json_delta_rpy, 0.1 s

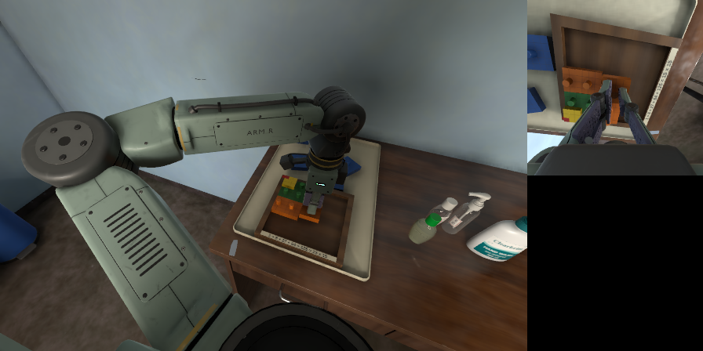R 574 24 75, 0 0 -100, -99 -11 0, 11. Base. Camera 231 27 516, 65 23 -73, 34 -94 0

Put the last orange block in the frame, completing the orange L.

{"arm": {"position": {"x": 0.0, "y": 0.0, "z": -3.1}, "rotation": {"roll": 0.0, "pitch": 0.0, "yaw": -0.5}, "grip": 0.06}}
